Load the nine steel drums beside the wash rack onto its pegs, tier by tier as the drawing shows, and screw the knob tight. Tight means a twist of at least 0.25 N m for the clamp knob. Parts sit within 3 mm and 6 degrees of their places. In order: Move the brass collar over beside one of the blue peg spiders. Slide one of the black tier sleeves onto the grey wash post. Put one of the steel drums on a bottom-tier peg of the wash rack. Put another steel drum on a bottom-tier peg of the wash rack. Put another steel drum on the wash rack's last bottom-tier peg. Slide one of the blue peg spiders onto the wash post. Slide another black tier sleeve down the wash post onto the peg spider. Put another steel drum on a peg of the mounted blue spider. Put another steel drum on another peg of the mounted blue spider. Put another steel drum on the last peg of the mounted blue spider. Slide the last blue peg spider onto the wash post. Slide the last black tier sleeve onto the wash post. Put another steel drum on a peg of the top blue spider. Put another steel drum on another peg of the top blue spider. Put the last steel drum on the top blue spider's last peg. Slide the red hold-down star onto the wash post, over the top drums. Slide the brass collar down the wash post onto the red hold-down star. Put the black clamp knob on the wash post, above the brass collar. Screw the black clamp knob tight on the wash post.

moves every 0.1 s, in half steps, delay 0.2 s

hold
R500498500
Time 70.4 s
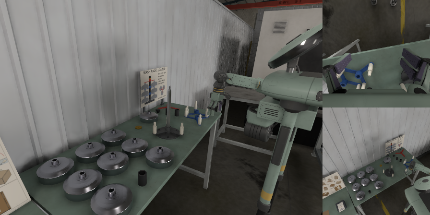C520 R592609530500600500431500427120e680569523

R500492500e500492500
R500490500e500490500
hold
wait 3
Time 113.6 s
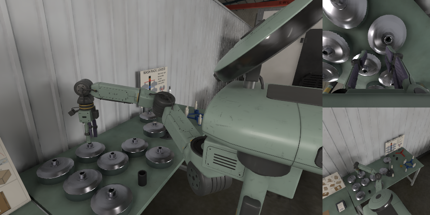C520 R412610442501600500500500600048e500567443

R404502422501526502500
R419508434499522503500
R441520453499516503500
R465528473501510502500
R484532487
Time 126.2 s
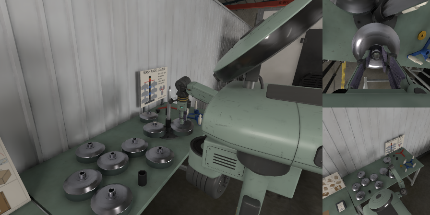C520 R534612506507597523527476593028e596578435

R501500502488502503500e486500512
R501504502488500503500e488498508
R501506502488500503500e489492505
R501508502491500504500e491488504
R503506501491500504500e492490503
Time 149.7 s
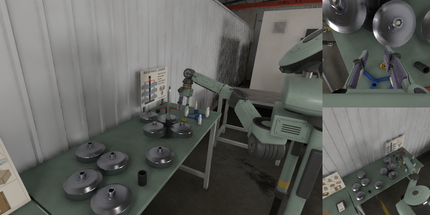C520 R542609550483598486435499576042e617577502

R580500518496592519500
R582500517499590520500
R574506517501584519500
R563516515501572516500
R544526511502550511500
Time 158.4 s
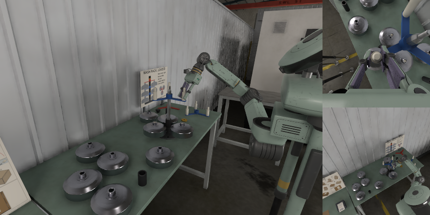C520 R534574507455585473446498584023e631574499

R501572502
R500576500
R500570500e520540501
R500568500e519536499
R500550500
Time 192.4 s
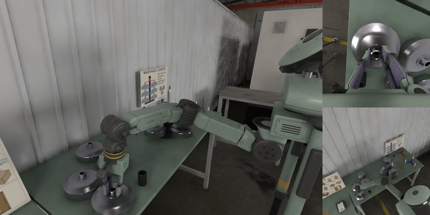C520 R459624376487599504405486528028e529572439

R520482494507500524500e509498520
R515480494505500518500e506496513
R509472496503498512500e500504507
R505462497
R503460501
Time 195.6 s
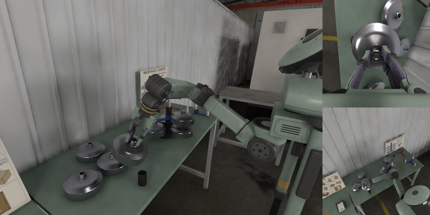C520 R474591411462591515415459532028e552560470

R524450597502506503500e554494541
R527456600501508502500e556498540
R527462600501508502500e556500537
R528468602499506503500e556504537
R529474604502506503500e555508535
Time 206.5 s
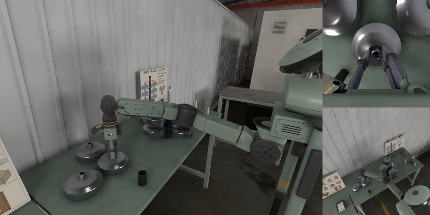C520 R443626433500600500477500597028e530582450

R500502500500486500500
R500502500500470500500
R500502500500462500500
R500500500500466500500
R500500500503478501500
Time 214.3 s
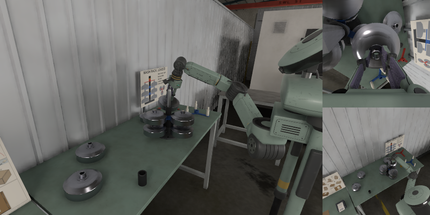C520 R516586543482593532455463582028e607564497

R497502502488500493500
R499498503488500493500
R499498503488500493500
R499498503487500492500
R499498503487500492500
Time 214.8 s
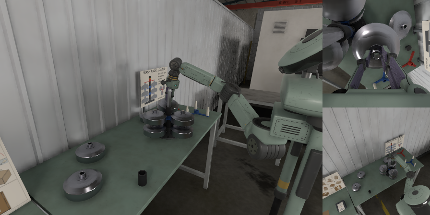C520 R514590544488597521453476585028e598565497

R498502504488500493500
R499506503489500495500
R498508501491500494500
R500508500492500496500
R500508500492500496500
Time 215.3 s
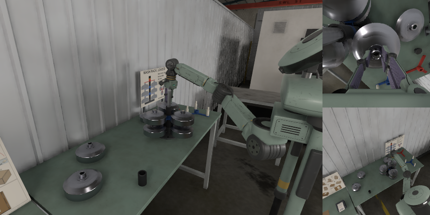C520 R514593545495600508452491587028e587567495

R500504500
R500498500496500498500
R502498499
hold
hold
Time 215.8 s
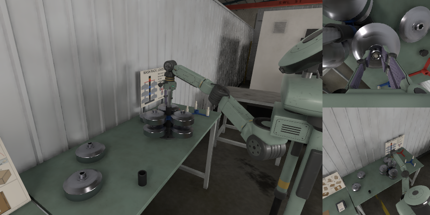C520 R514596545499600501452499588028e581568494

hold
R502490499503500501500
hold
hold
hold
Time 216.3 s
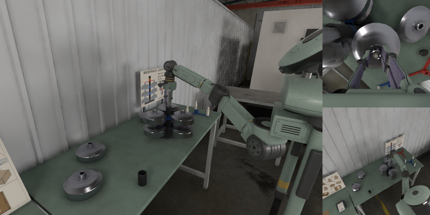C520 R514596545499600503452497588028e582568494

hold
R500502500497500499520
hold
hold
hold
hold
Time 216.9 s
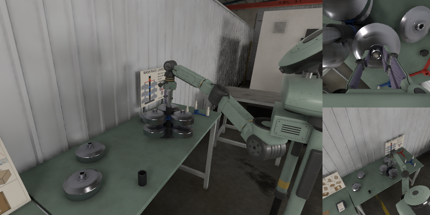C520 R514596545499600501452498588036e581568494

hold
R500496500
R501484497497500499500
R503472498497502499494
R511462505498510501500
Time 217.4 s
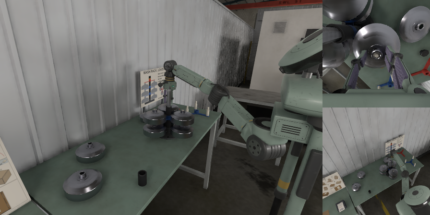C520 R514595545499600501452499588048e581568493

R524462518499524503500
R547484531497544507500
R568508543497564509500
R584522557497580514500
R591524564500590517500
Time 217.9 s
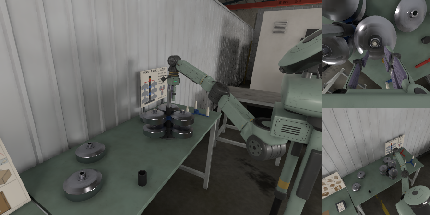C520 R521589549496600499474500597042e580565491

R597524565502594518500
R596524563506592515500
R593524563506590513500
R593524563508590512500
R596526563512592511500
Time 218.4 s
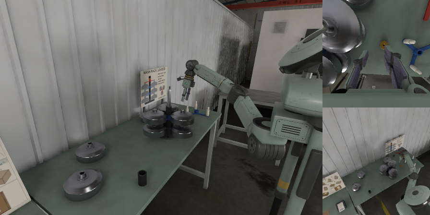C520 R546595566485598510554499584042e610569499

R600526565514594510500
R597524565514592507500
R597524565516592502500
R599524564516592499500
R597522562516590499500
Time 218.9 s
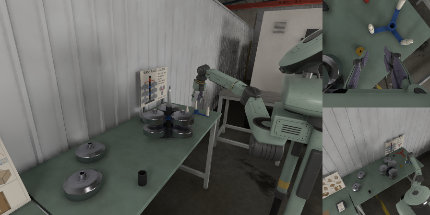C520 R571602583495595532599500515042e629571498

R594522560515588494500
R587524554514582493500
R563528540510562493500
R546534529507544496500
R523534516504524495500
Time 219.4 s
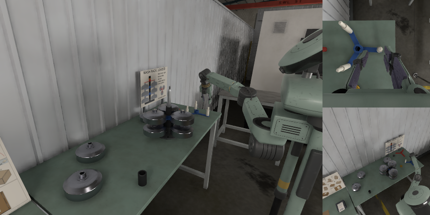C520 R596608599526590536581500441042e624572499

R509530506502510496500
R500518500
R499506498500500500500
hold
hold
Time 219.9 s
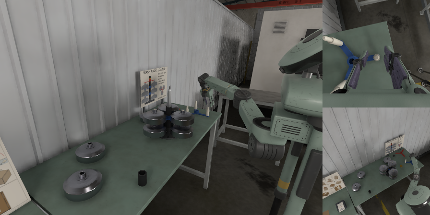C520 R600615602533588533571500429042e619576502

hold
hold
hold
R498500501
R498502501
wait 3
R500508500
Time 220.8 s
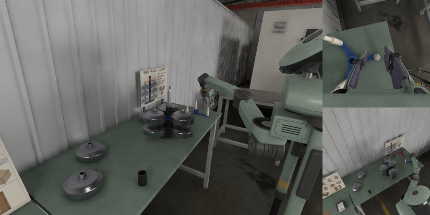C520 R600616602533588533571500429042e619577502

R500520500
R502534499
R502544499
R500548500
R500548500
R502548499
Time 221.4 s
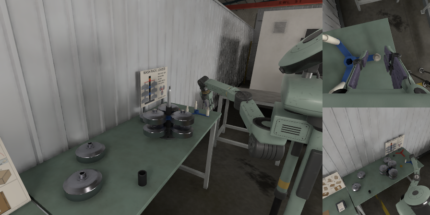C520 R600622602533588533571500429042e622579502

R502544499
R502538499
R500528500
R500514500
R500502500500502500468
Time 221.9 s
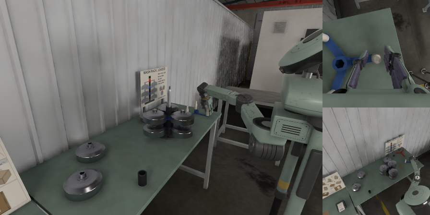C520 R600633602533588533571500429042e624584503

hold
R500500500500500500500
hold
hold
hold
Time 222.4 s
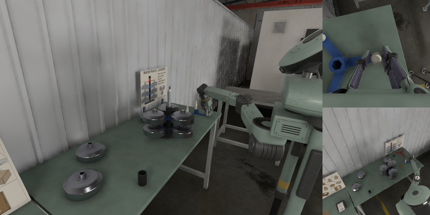C520 R600636602533588533570500429028e625585503

hold
hold
R500498500
R500484500
R497466499
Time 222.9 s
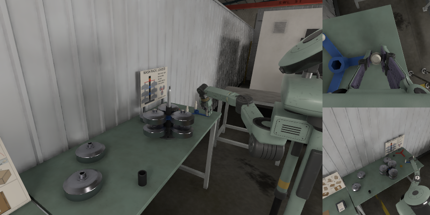C520 R600636602533588533570500429023e625585503

R493432497503494501500
R484404491505486504500
R470388481503468505500
R456388474502454503500
R451394470502448503500e535456481
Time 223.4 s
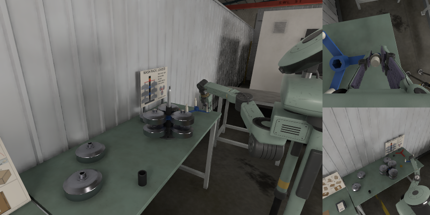C520 R599624601533588534574499433023e624579502

R448398470502448503500
R447398468502446503500
R447398468502446503500e511474488
R447398468501446504500e500484493
R449398467499446503500
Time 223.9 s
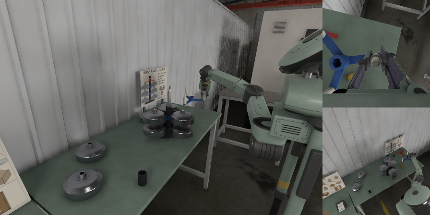C520 R586596593513588546597499474023e631567496

R449398467499446503500
R446402466501448504500
R442410464501448504500
R440418461499448503500
R436428459499448503500
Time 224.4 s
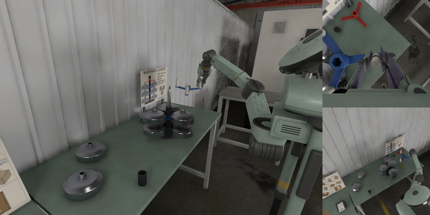C520 R574573585492588546598498521023e627560493

R428436454499446503500
R423450451499446503500
R418464447499448503500
R413478443499448503500
R410488438498448504500
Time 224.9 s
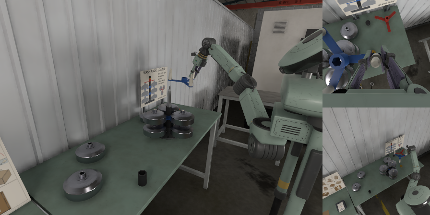C520 R554552573468588534571498570023e613553491

R409494436497448502500
R414498440497454502500
R423498446496464501500
R437500456496478501500
R444500460496488501500
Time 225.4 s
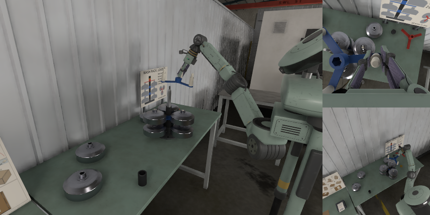C520 R530550557455588516531498595023e599552490

R449502464
R457502469
R470500477
R485498486
hold
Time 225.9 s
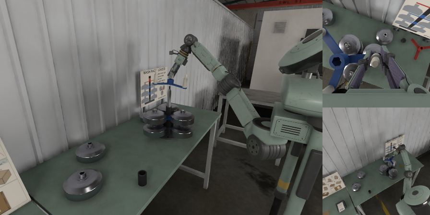C520 R515551547455588511520498598023e591552488

hold
R503498498494500502500
hold
hold
hold
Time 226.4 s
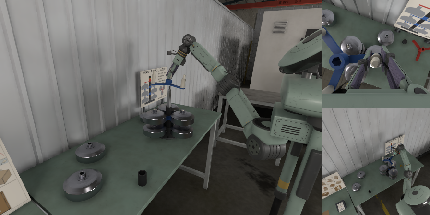C520 R513551546454588511520499598023e590552488

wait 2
R502498496
R504498495496498501500
hold
R502498499496500501500
hold
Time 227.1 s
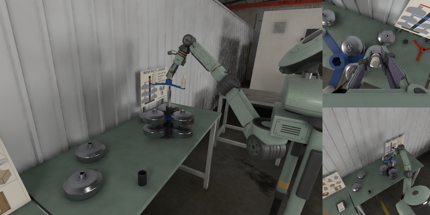C520 R513551545454588509519500598023e591553488

R501498497496500498500
R501500497495496496500
R499506498496494493500
R500514500494492492500
R500520500494492492500
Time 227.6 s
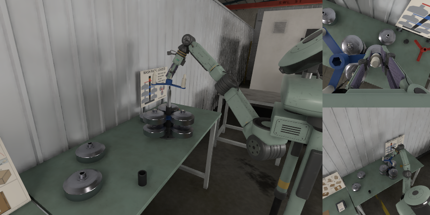C520 R513551546456589507517501598023e587552487

R502526496
R502532496
R508534497
R504536495496498501500
R502536496
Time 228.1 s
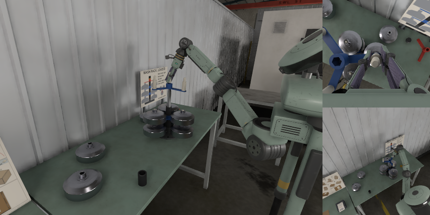C520 R512557546460591506514500599023e586554487

R502548499
R502562499
R502572499
R502574499
R502564499
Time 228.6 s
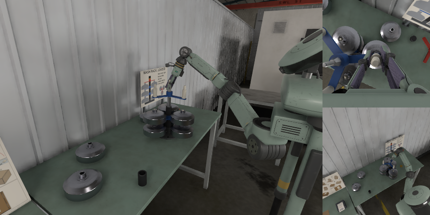C520 R513572546460591505513500599023e597563495

R502550499
R502534499
R502524499
R502512499
hold
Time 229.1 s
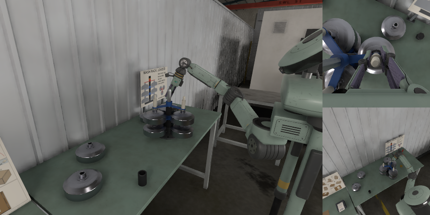C520 R513586546460591505513500599023e605572500

hold
hold
R502500499502500499519
hold
hold
hold
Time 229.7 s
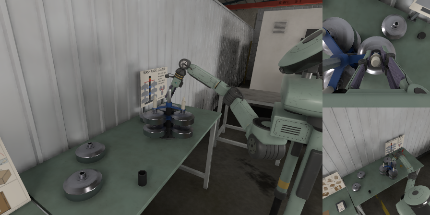C520 R513588546460591505514501599023e606573501

hold
hold
R500494500
R504482499
R511458498
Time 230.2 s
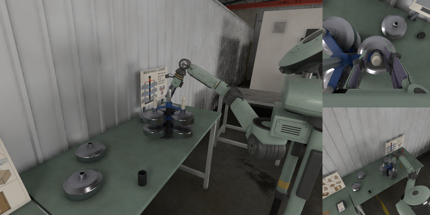C520 R513587545460592505513500599042e606573501

R519430497
R522420490499494503514
R524428479501486504500
R527446458501472512500
R531464431499452520500
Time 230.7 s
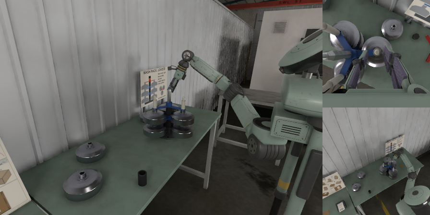C520 R516575544459591504512501599043e604566498

R538474407495436528500e562554521
R544476393492426532500e549564522
R545476385487420531500e541550514
R547476384481418530500e535530505
R544476393479426526500e519518504
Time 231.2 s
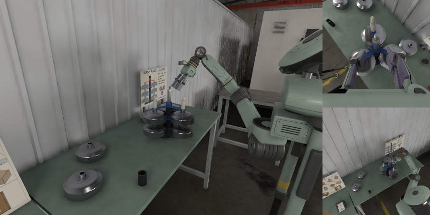C520 R527563522445580476460500592056e617573501

R538482409479438519500e505514504
R529486432482452512500e493514504
R519490456487468506500
R509496477492482503500
R503500491
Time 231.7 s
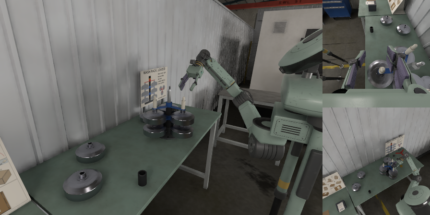C520 R536558499456564437418500557056e622579502

hold
hold
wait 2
R496500501
hold
hold
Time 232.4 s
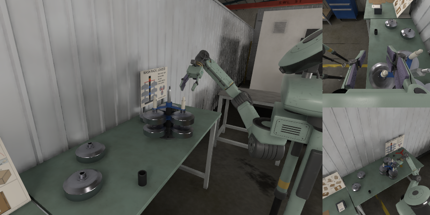C520 R537558497459562433415501553056e620580502

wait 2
B502504500
B505510500
B509517500
B513524500
B516529500
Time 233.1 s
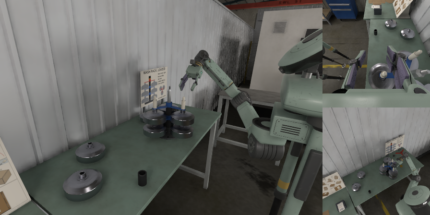C520 R535558496458562433415500553056e618580501

B518534500
B519537500
B520540500
B521541500
B521540500
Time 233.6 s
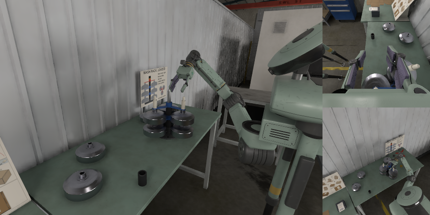C520 R522558488459562433415501553056e603580492

B520538500
B519536500
B517532500
B514526500
B511520500
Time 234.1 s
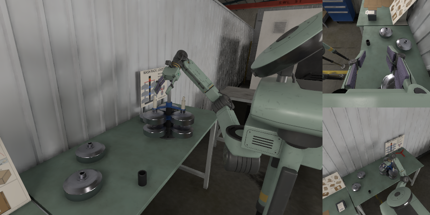C520 R499558474459562433415501553056e582580480

B507514500
B503507500
hold
hold
hold
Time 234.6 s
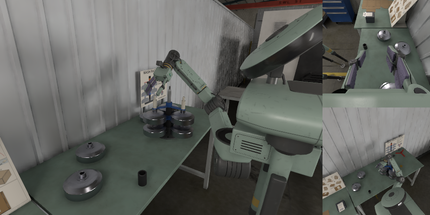C520 R489558469459562433415501553056e573580474

hold
R499508491
R497522478
R495540457
R495556438
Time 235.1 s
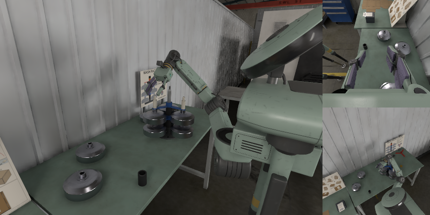C520 R490559468459562433415501553056e573580475

R492572423
R491582415
R490584410e535558498
R491588407
R492586409
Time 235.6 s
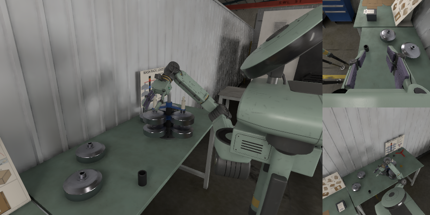C520 R488574451459562433415500553056e581594476

R492586409
R489584409
R490584410
R492582414500498500500
R491578419e505534497
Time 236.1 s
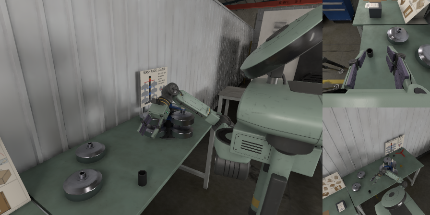C520 R485597427459562433415500553056e587608475

R493568440
R496556466
R499546484
R498532494
R501518497
